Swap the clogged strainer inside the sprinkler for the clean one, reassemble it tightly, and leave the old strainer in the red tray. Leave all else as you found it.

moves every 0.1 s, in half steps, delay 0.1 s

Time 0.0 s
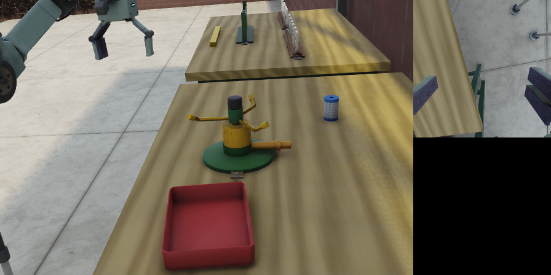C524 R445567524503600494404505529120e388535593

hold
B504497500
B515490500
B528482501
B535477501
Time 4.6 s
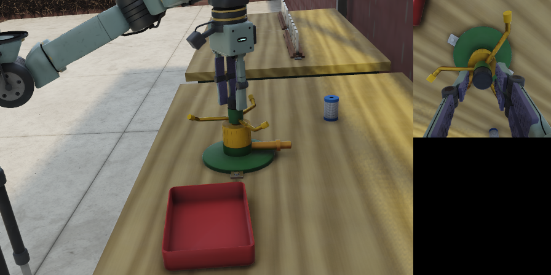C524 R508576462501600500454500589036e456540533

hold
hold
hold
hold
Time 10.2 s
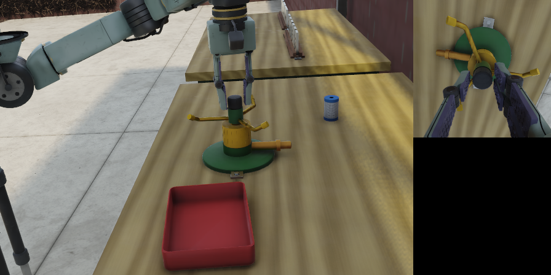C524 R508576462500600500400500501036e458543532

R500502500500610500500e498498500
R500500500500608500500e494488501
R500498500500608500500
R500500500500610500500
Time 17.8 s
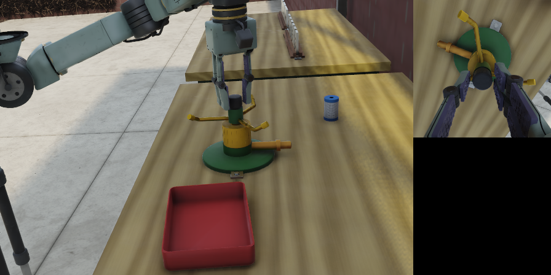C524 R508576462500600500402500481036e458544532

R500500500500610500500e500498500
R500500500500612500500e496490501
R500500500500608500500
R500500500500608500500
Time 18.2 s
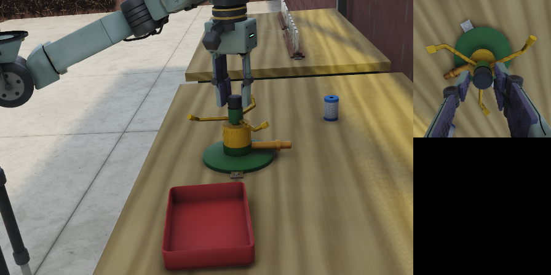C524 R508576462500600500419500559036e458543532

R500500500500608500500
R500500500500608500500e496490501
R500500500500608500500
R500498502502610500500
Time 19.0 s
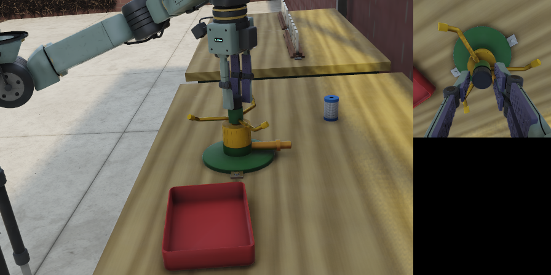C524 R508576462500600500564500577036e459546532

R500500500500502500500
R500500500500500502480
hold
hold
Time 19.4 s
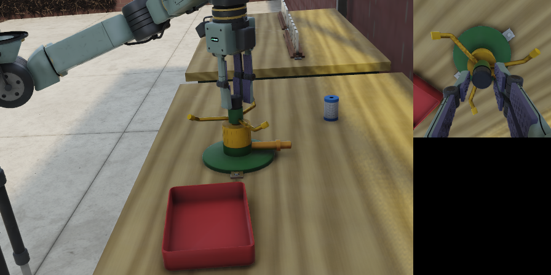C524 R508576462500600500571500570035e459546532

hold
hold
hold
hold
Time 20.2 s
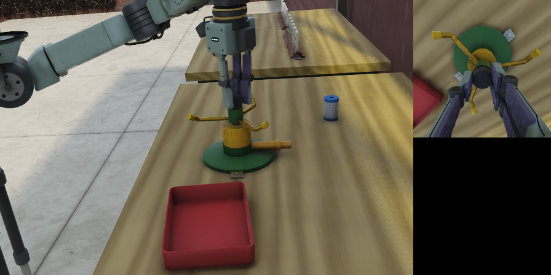C524 R508576462500600499570501572026e459546532

R500500500500392500500
R500500500500392500500
R500500500500390500500
R500500500500392500500
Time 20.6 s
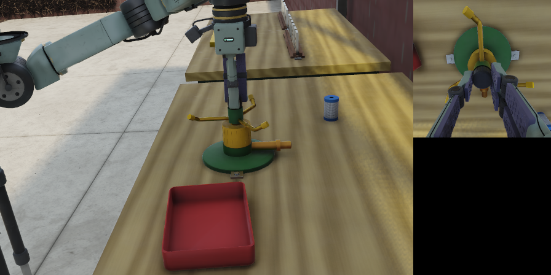C524 R508576462500600499504500600026e458543532

R500500500500390500500
R500500500500390500500
R500500498500390500500
R500500498500390500500
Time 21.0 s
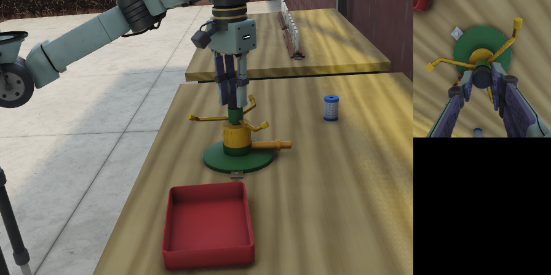C524 R508576463500600500429500571026e456540533

R500500498500392500500
R500500498500392500500
R500500498500390500500
R500500498500392500500
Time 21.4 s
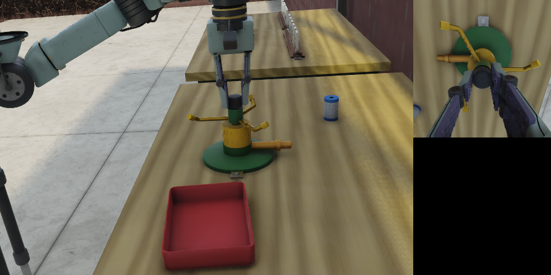C524 R508576463500600500400500495026e455536533

R502500498498390500500e496492501
R502500498498392500500e500498500
R502500498500388500500e498496498
R502500498500390500500e502504500
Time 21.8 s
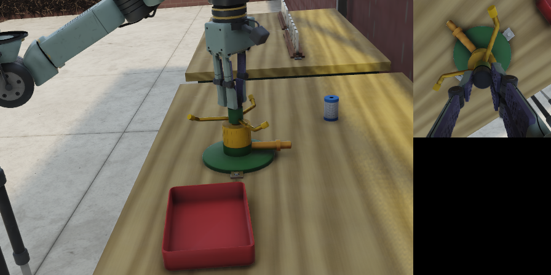C524 R508576463500600500435500424026e454533532

R502500498500390498500
R502500498500392498500e500502500
R503500497500390498500e502508502
R504500499500390500500
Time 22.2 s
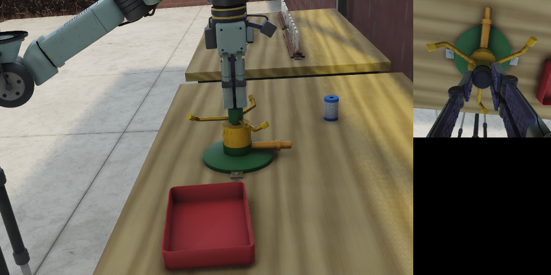C524 R508576463500600500513500401026e454533532

R504500499500388498500e500502502
R502500500500390498500
R502500500500390500500
R502500500500390500500e500502500
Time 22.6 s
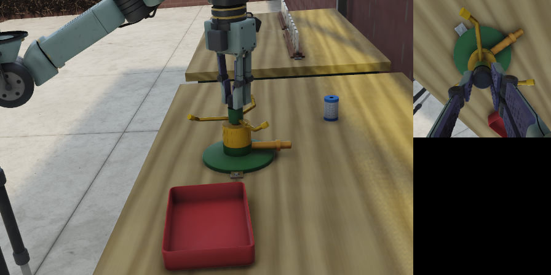C524 R508576462500600500582500442026e454533532

R502500500500392498500e503508503
R502500502500398498500
R502500502500438500500
R502500502500476500500
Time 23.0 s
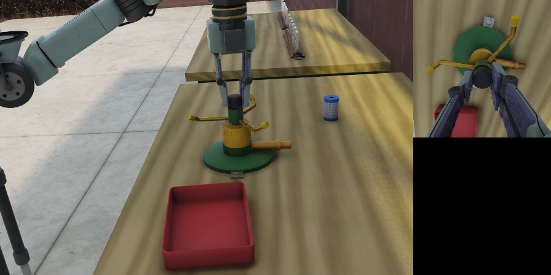C524 R508576462500600500598500519026e453532532

hold
hold
R500500502500502498510
hold
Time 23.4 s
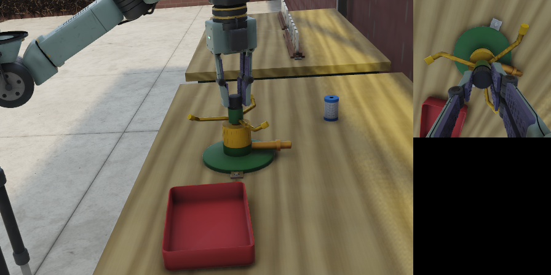C524 R508576462500600500596500529026e453532532

R500500500500500500500
hold
R500500500500508500500
R500500500500546500500
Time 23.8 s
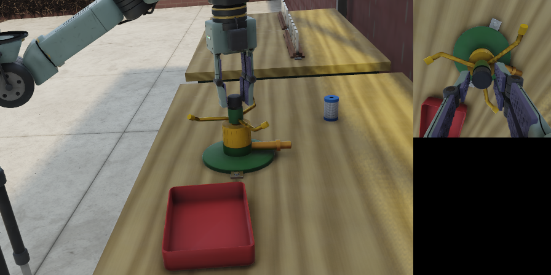C524 R508576462500600500596500529036e453532532

R500500500500588500500
R500500500500606500500
R500500500500610500500
R500500500502612500500
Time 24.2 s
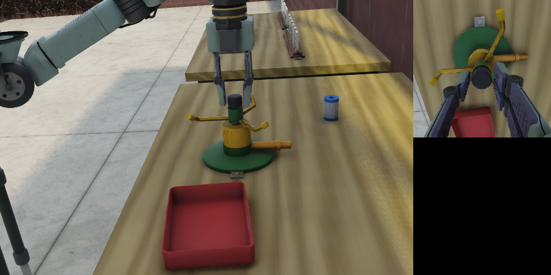C524 R508575462500600499597500476036e454534533

R500500500500610500500
R500500500500608500500
R500500500500610500500
R500502500500608500500
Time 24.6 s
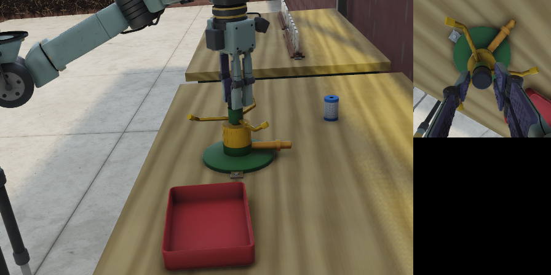C524 R508575462500600500547500412036e456538532

R500502500500610500500
R500500500500610498500
R500500498500608498500e508520498
R500500500500610500500
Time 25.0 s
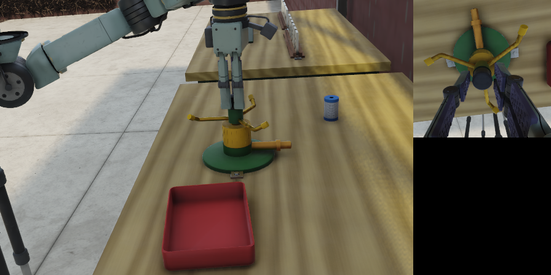C524 R508576462500600499467500406036e457542533

R500500500500608500500e502498498
R500500500502608500500
R500498500502610500500
R502502500500610500500
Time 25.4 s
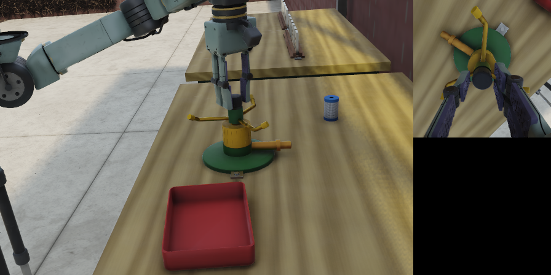C524 R508575462500600500408500460036e458543532

R500502500500612500500e497494503
R500500500500608500500e493484504
R500498500500610500500
R500500500500610500500
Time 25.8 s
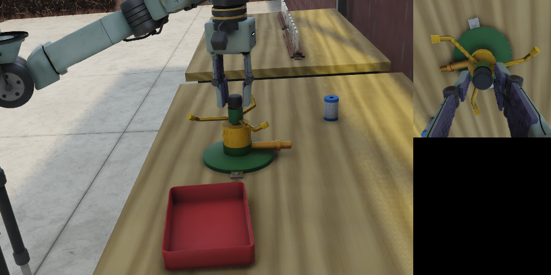C524 R508576462500600500409500541036e458543532

R500500500500612500500e500500500
R500500500500610500500e496490501
R500498500500610500500
R500500500500610500500
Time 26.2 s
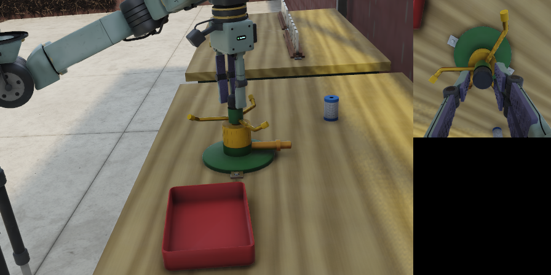C524 R508576462500600500468500595036e458543532

R500500500500612500500
R500500500502608500500
R500500500500602500500
R500502500500562500500
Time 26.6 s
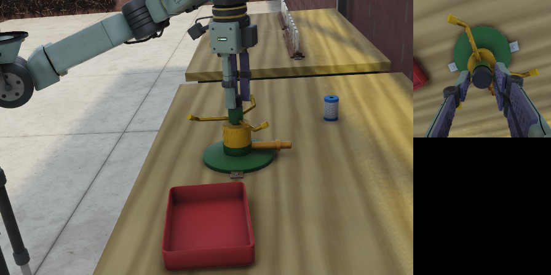C524 R508575462500600500557500582036e459546532

R500502500500522500500
hold
R500498500500500500480
hold
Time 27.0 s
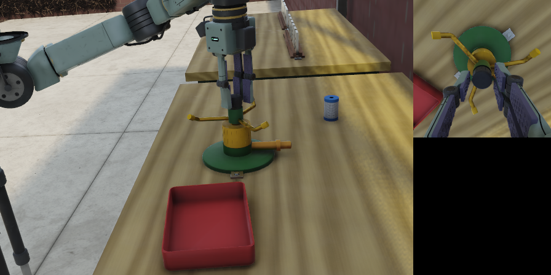C524 R508576462500600500571500570036e459546532

hold
hold
hold
hold
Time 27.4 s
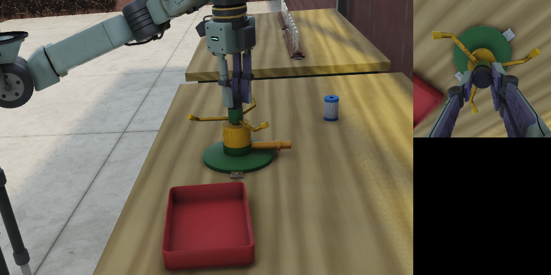C524 R508575462500600500571500570027e459546531

hold
hold
R500500500500492500500
R500500500500454500500
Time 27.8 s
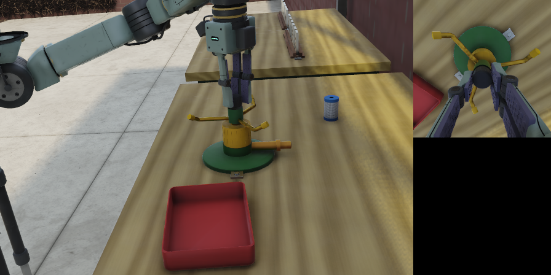C524 R508575462500600500571500570026e459546531

R500500500500412500500
R500500500500394500500
R500500500500392500500
R500500500500390500500
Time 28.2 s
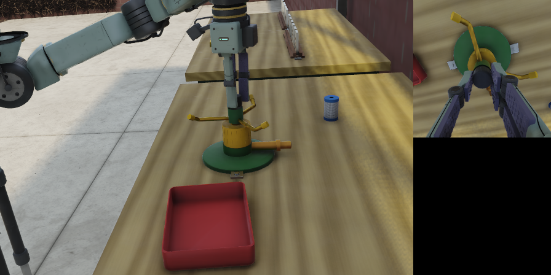C524 R508575462500600500524500597026e458544532

R500500500500390500500
R500500500500390500500
R500500498500392500500
R500500498500392500500
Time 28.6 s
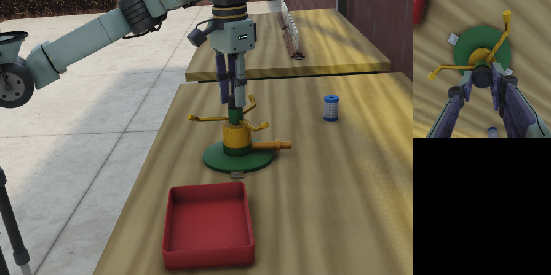C524 R508575463500600500445500583026e457541532

R500500498500390500500
R500500498500392500500
R500500498498392500500
R500500498498392500500
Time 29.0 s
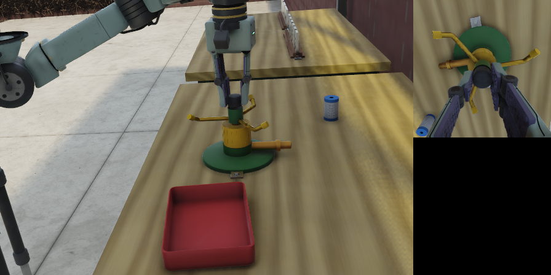C524 R508575463500600500401500516026e455537532

R502500498500392500500
R502500498500392500500
R502500498500390500500e498492498
R502500498500388498500e502502502
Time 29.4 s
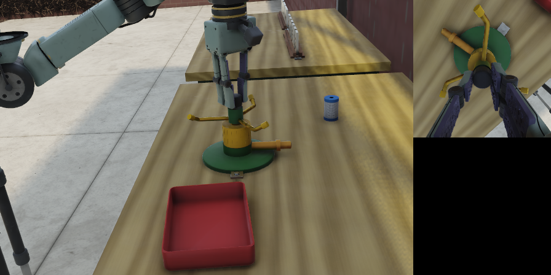C524 R508575463500600500421500439026e453533532

R502500498500392498500
R503500497498390500500e500502500
R503500497500390500500e500502498
R504500499500392498500e498498500
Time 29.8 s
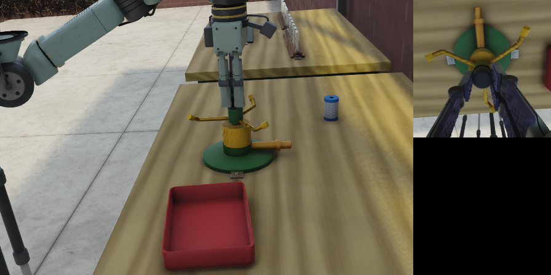C524 R508575463499600500503500400026e454533532

R504500499500390498500e501504504
R504500499500390498500
R502500500500390498500e500500500
R502500500500392498500e502506502
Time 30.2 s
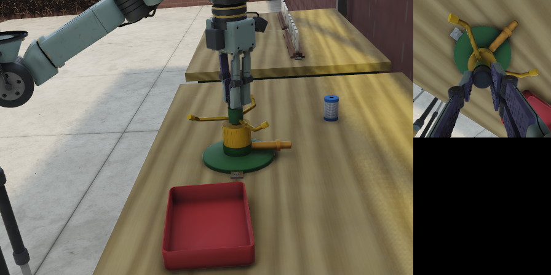C524 R508575462500600500568500427026e453533532

R502500500500392500500
R502500502500390500500
R502500502502396500500
R502500502500434500500
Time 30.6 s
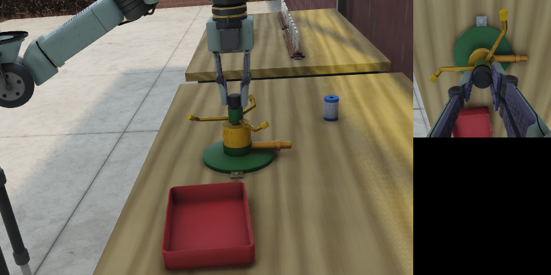C524 R508575462500600499600500510026e452530532

hold
hold
R500500502502500500500
hold
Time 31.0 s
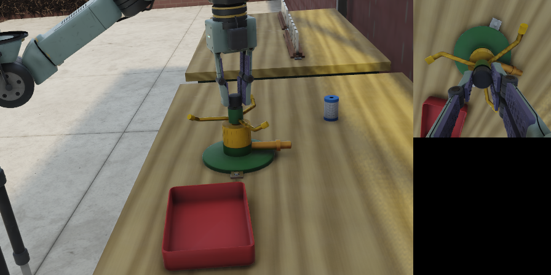C524 R508575462500600499596500529026e452530532

hold
R500500502500500500510
hold
hold
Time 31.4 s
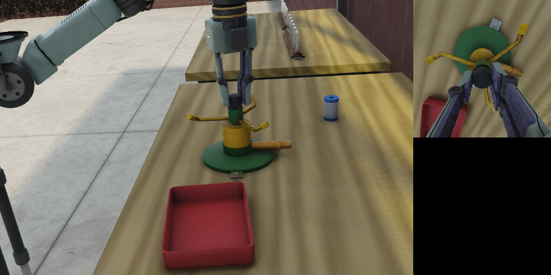C524 R508575462500600500596500529028e452530532

hold
R500500498500508500500
R500500500500546500500
R500502500500584500500
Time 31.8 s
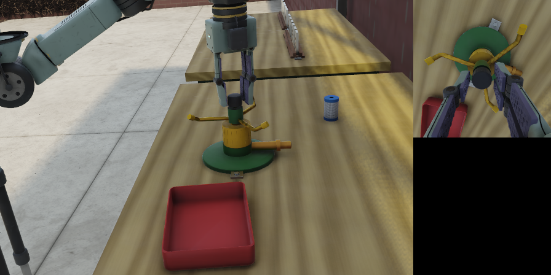C524 R508575462500600500596500527036e452530532

R500502500500602500500
R500500500500606498500
R500500498500606498500
R500500500500606500500
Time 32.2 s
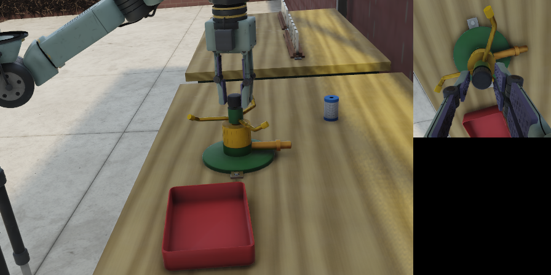C524 R508575462500600499591500458036e454534532

R500500500502604500500
R500500500500604500500
R500500500500606500500
R502500500500606500500
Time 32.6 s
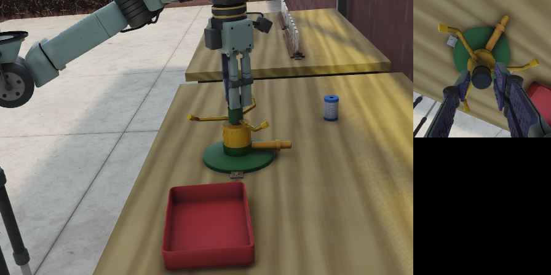C524 R508575462500600500533500406036e456538533

R500500500500606500500
R500500500500606500500
R500500500500606498500
R500500498500608500500
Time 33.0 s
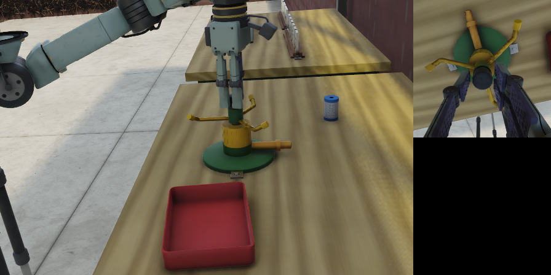C524 R508575463500600500456500410036e457541532

R500502500502606500500
R500500500500604500500e500500500
R500500500500606500500
R500500500500596500500
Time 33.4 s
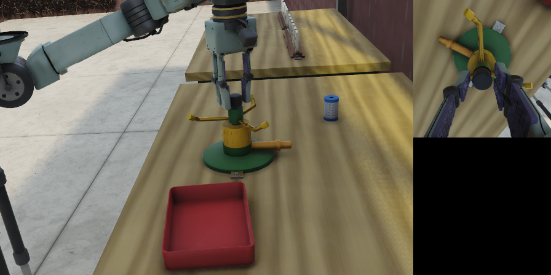C524 R508575463500600500402500480036e458543532

R500500500500560500500
hold
R500500500500504500500
R500500500500500500480
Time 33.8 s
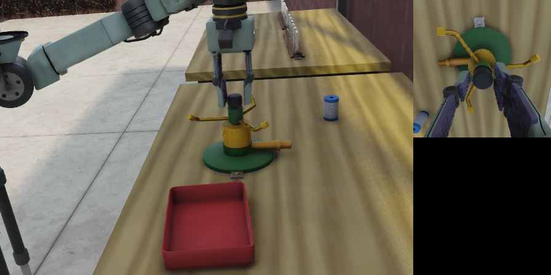C524 R508575462500600500401500517036e458544532

hold
R500500500
hold
hold
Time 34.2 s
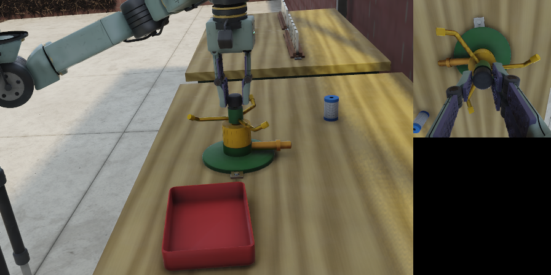C524 R508575462500600500401500517027e458544532

hold
hold
hold
R500500500500492500500
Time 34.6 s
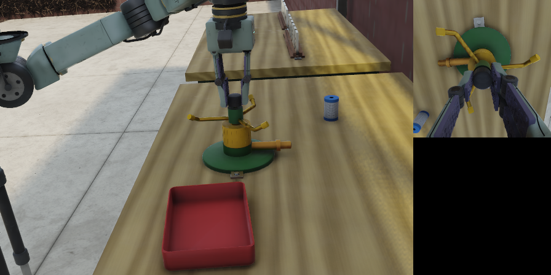C524 R508575462500600500401500517026e458544532

R500500500500456500500
R500500500500416500500
R500500500500398500500
R500500500500394500500
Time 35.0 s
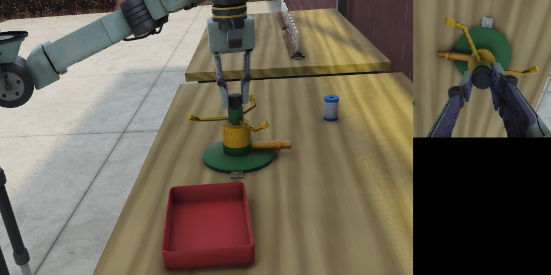C524 R508575462500600500401500485026e458543532

R500500500500394500500
R500500500500394500500
R500500498500392500500
R500500498500392500500
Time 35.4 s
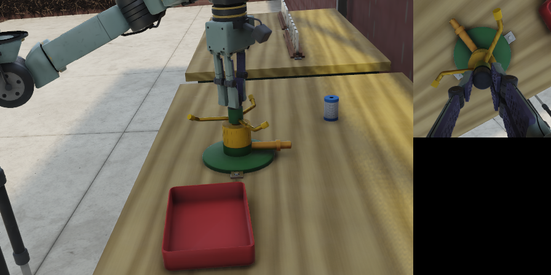C524 R508575463500600500441500419026e456539532

R500500498500396500500
R502500500500396500500
R502500500500392500500
R502500498500394500500
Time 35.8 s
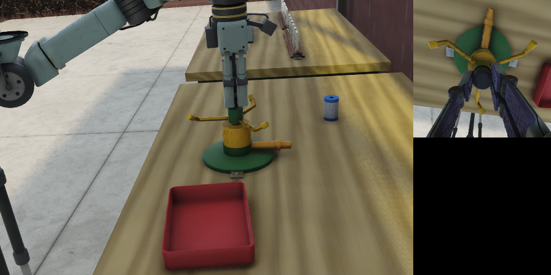C524 R508575463500600500519500402026e454535532

R502500498500394500500e500500500
R502500498500394500500
R502500500500396500500e498496498
R502500500500396498500e502506502
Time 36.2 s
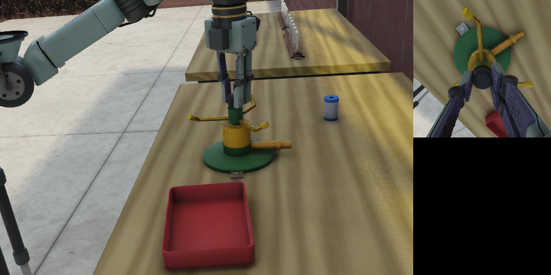C524 R508575463500600500584500446026e453533532

R502500500500394500500
R502500500500402500500
R502496500500438498500
R502492500
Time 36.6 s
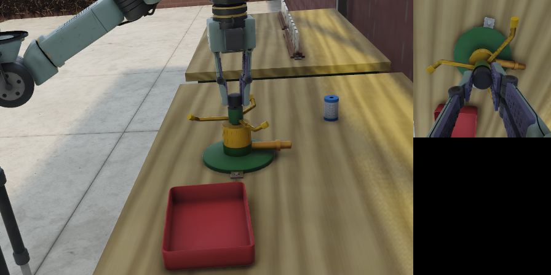C524 R508575462500600500598500519026e453532532

R502492500500496500500
hold
hold
hold
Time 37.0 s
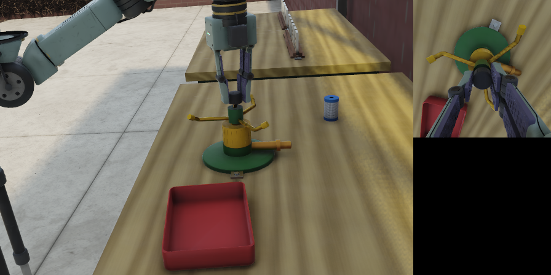C524 R508574462500600500596500529026e452530531

R500488500500502500500
R499476504500506500500
R488470521500514500500
R478472539500522500500
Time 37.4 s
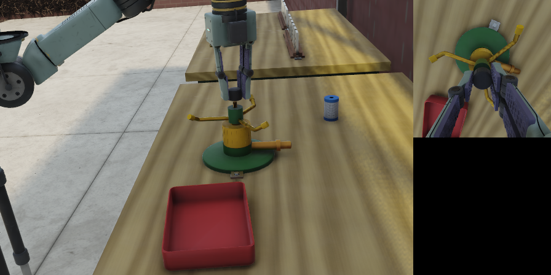C524 R508571463500600500596500528026e452530531

R466482560500530500500
R455492577500534500500e469502584
R450498584500536502500
R450500584500536502500
